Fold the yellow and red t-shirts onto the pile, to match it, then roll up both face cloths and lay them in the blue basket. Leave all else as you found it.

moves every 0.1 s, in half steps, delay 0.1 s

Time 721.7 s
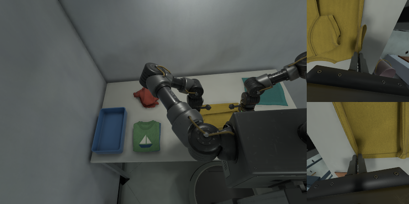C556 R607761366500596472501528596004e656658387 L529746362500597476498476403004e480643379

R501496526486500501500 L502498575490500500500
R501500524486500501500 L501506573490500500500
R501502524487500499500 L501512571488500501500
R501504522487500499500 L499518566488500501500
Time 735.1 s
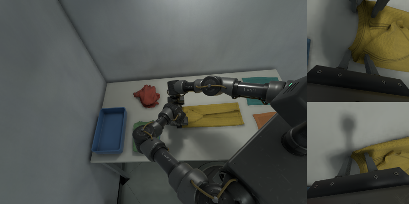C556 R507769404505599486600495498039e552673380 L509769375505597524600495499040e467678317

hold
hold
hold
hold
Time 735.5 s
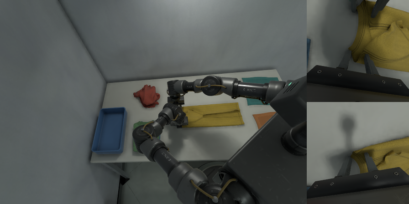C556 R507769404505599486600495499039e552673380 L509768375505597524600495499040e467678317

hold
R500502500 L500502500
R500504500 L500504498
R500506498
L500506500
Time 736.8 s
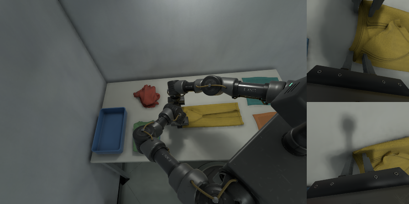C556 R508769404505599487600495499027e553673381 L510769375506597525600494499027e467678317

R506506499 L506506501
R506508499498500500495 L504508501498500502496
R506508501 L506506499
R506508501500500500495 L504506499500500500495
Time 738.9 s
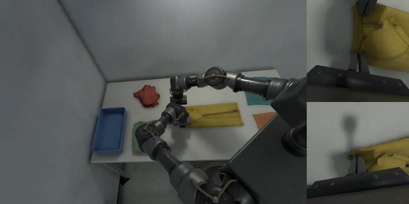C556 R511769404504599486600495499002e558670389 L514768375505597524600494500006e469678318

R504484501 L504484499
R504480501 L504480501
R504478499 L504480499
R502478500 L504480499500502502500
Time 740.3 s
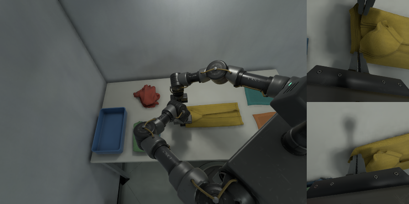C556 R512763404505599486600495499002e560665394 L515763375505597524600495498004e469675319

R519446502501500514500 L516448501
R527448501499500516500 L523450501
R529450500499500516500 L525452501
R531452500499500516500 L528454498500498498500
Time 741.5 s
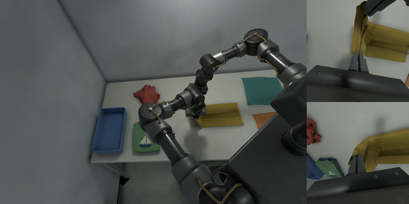C556 R534737404472595490596528499002e609649424 L534738375507597525600493499004e478654332

R553492499503500516500 L551492499500500498500
R554494497501502516500 L551494499500500498500
R555494499501502516500 L551494499
R555494499501500514500 L553496499
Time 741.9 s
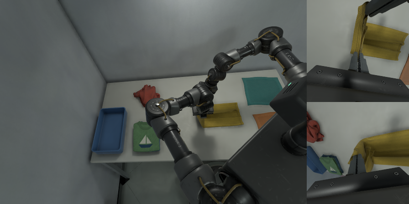C556 R545735404461592492592539499002e627651426 L544736375508597524600492499004e485654336

R553496499503500516500 L551496499
R551498498503500514500e583506489 L547498498500500498500
R535500499502502510500 L530498498
hold
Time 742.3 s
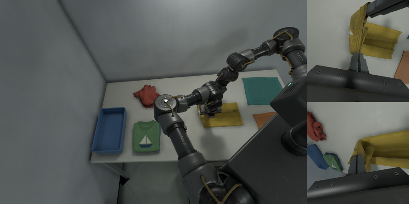C556 R555735404452588494588548499002e645653425 L554735375508597524600492499004e493654339

hold
hold
hold
hold
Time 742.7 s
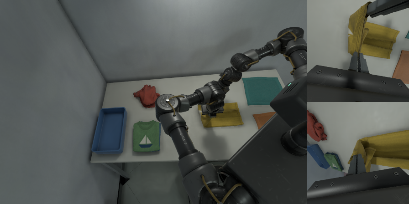C556 R557735404451587494587549499002e648653424 L556735375509597524600491499004e494654340

hold
hold
hold
hold
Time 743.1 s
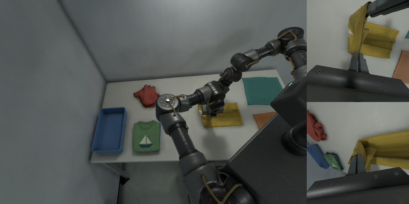C556 R557735404451587494587549499002e648653424 L556735375509597524600491499004e494654340

R498500498
R498500498500498500500 L500500500 B500500499
L498500498 B500500497
R498498498 B500500495
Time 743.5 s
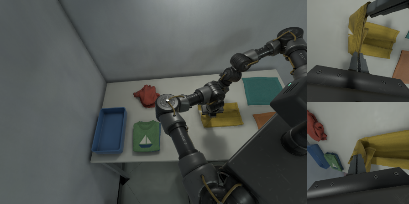C556 R557735404451587494587549499002e647653424 L556735375509597524600491499004e494654340

R496498499 L496500499500498500500 B500500494
R494498499 L496500499 B500500493
R491500498500498500500 L493500497500498500500 B500500492
R487500497 L491500496500498500500 B500500491
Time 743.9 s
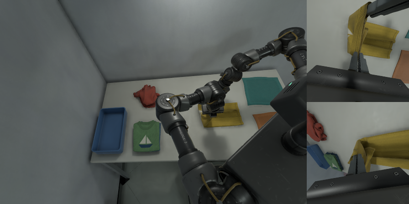C556 R558734404451587495587549498002e649653423 L557735375509597524600491498004e495654341

R485500497500496500500 L489500496500496500500 B500500490
R485500495500496500500 L487500495500496500500 B500500489
R483500495500496502500 L487498495500496500500 B500500487
R480500494500496502500 L485498495500496500500 B500500486
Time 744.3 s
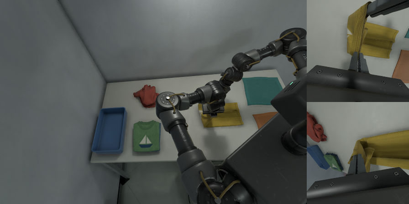C556 R559735404451587495587549498002e650653422 L557736375509597524600491498004e495654343

R478500494500494500500 L485500495500494500500 B500500485
R476498493500494500500 L482500494500494500500 B500500485
R472498494500494500500 L480500492500494500500 B500500484
R472500494500494500500 L476500493500494500500 B500500482
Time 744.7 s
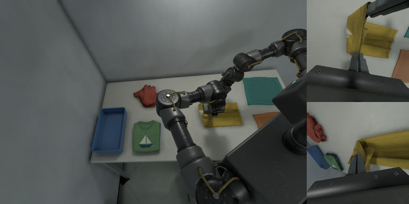C556 R560735405451587495587549498002e652654420 L558735375509597524600491497004e495654346

R470500492500494500500 L476500493500494500500 B500500481
R470500492500494500500 L476500493500492500500 B500500481
R467500491500492500500 L476500491500492500500 B500500480
R463500491500492500500 L471500490500492500500 B500500479
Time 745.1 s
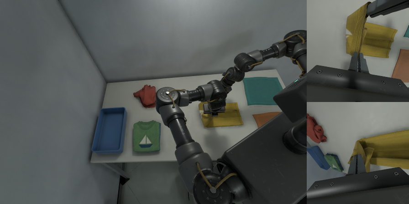C556 R561735405451587496587549497002e653654418 L559735376510597524600491496004e495654349

R463498491500492502500 L471500490500492500500 B500500478
R461498492500492502500e460492506 L471500490500492500500 B500500477
R461500492500492500500e458494507 L471500490500490500500 B500500477
R459500490500490500500 L469500490500490500500 B500500477
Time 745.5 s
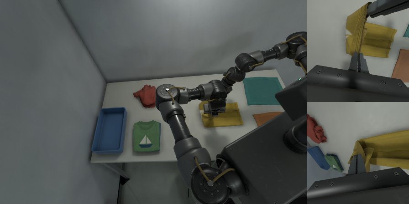C556 R562735405450587496587550496002e655654415 L559736376510597524599491495004e495654354

R457500489500490500500 L465500489500490500500 B500500476
R457498491500490500500 L467498489500490500500 B500500475
R457500491500490500500 L467498489500490500500 B500500475
R455500489500490500500 L467500489500490500500 B500500474
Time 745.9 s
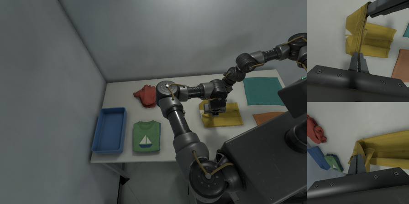C556 R562735405451587496587549496002e655654412 L560735376510597524599491495004e495654359

R455500489500490500500 L465500489500490500500 B500500474
R453498489500490502500 L463500489500490500500 B500500474
R452498488500490502500 L463500489500490500500 B500500474
R452500488500490500500 L463500487500490500500 B500500474
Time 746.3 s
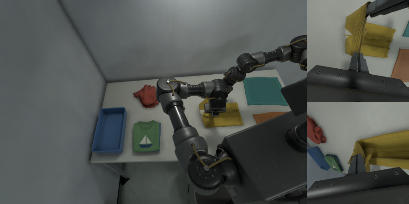C556 R563735405450587496587549496002e656655408 L560735376510597524599491495004e495654364

R452500488500490500500 L463500487500488500500 B500500474
R453500489500490500500e450494504 L463500487500488500500 B500500474
R453500489500488500500 L463500489500488500500 B500500474
R451498490500488500500 L463500489500490500500 B500500473
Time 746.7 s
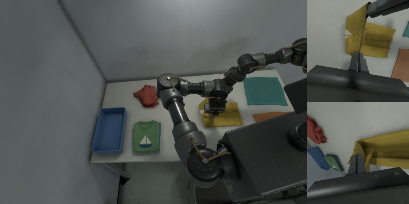C556 R563735405450587496587549495002e656655404 L560735376510597524599491495004e496654369

R453500489500490500500 L463500489498490500500 B500500474
R453500489500490500500 L465500487498490500500 B500500474
R450500488500490500500 L463500487500488500500e476492493 B500500474
R450498488500490502500 L465500487500488500500e476490495 B500500475
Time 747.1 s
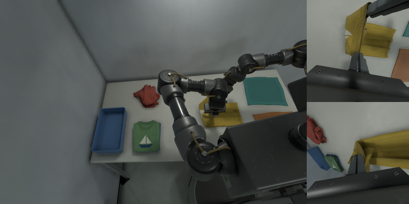C556 R563735405451587496587549495002e655654400 L560735376510597523599491495004e497653375

R453498489502490502500 L463498489500490500500 B500500476
R455500489500490500500 L465498489500490500500 B500500476
R455500489500490500500 L465500489500490500500 B500500476
R455500489500490500500 L467500489500490500500 B500500476
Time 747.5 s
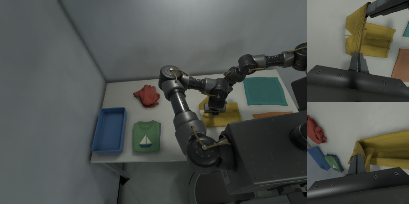C556 R562735405450587496587549495002e654655396 L560735376510597524599491495004e499652380

R457498491500490500500 L465500489500490500500 B500500477
R457498491500490500500 L467500489500490502500 B500500478
R457498491500490502500 L467500489500490502500 B500500479
R457500489500490502500 L469500490500490500500 B500500480
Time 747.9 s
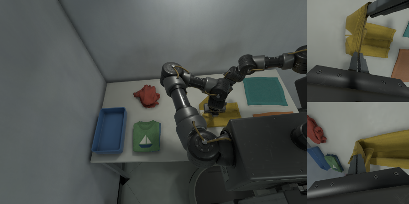C556 R562734405451587496587549496002e653655392 L560735376510597524599491495004e502652385

R461500490500492500500 L469500490500490500500 B500500481
R463500491500492500500 L471500490500492500500 B500500481
R463500491500492500500 L472500492500492500500 B500500482
R466500493500492500500 L474500491500492500500 B500500483
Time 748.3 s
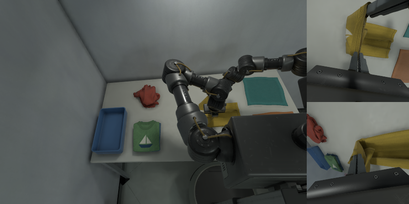C556 R561734405451587496587549496002e651655388 L559735376510597524600491496004e504651389

R468500492500492500500 L476500491500492500500 B500500484
R468498492500494500500 L476498493500494500500 B500500485
R470500492500494500500 L476500493500494500500 B500500487
R472500494500494500500 L478500492500494500500 B500500488
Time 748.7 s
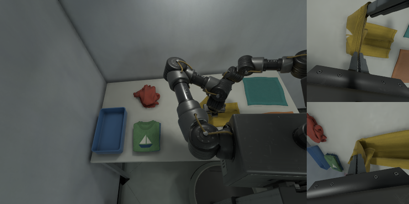C556 R561735405451587495587549497002e649655385 L559735375510597524600491496004e506651392

R474500493500494500500 L480500492498494500500 B500500489
R478500494500494500500 L483498495500494500500 B500500489
R480500494 L485500495500494500500 B500500491
R483500495500496502500 L487500495500496500500 B500500492
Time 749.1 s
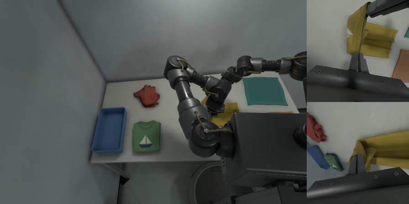C556 R559735404451587495587549498002e647655382 L558735375509597524600491497004e507651394

R483498495500496502500 L487500495500496500500 B500500493
R485498495500496500500 L489500496500496500500 B500500494
R485500497 L489500496 B500500496
R489500498500498500500 L491500496500498500500 B500500497
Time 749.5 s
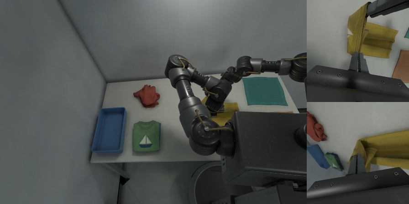C556 R559734404450587494587550498002e646655381 L557735375509597524600491498004e508651396

R491500498 L491498498500498500500
R493500497500498500500 L496500499
R493500497 L496500499500498500500
R496500499500498500500
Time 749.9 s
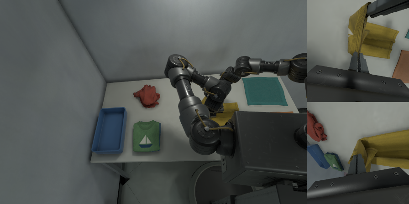C556 R558735404451587494587549499002e644655380 L556735375509597524600491499004e508651396

hold
hold
hold
hold
hold
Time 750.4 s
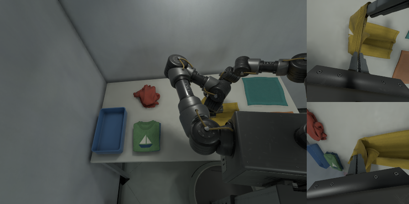C556 R557735404451587494587549499002e643655380 L556736375509597524600491499004e507651396

R520506500 L520506500499500504500e542486507
R541514500498500502500 L541512500498500509500e583474513
R557518500496498503500 L555516499498500511500e603472513
R559518500 L559516498498500511500e600476508
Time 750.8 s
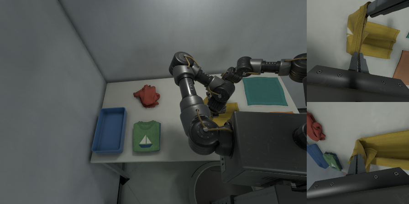C556 R561736404450587493587550499002e647656380 L560737375506597523600494499004e515649397

R553518499498498502500 L555516499498500511500e596476500
R547520498498498502500 L547518498498500511500e593474495
R547520498 L545518499498500511500e588476492
R549522498496500501500e542514495 L547520498496500511500e581480487
